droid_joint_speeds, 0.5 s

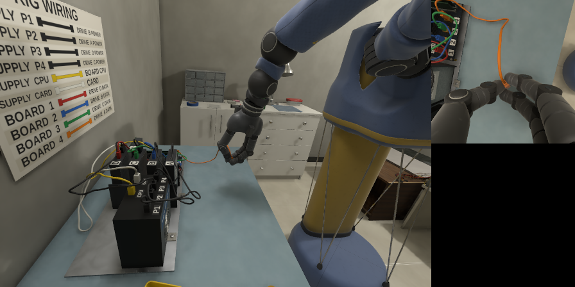R joints 121 22 108 127 34 3 22, 213 -788 924, -20 -19 -96, -19 97 -15, 0, tips 0 -9 176, 15 11 179, -15 4 175. Torso joints 685. Base. Camera 787 -901 1231, -91 9 -41, 7 100 7

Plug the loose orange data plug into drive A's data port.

[-0.14, -0.08, 0.03, -0.37, -0.10, 0.67, 0.82, 1.00, 0.000, 0.000, 0.000, 0.000, 0.000, 0.000, 0.000, 0.000, 0.000, 0.001, 0.000, 0.000, 0.000]
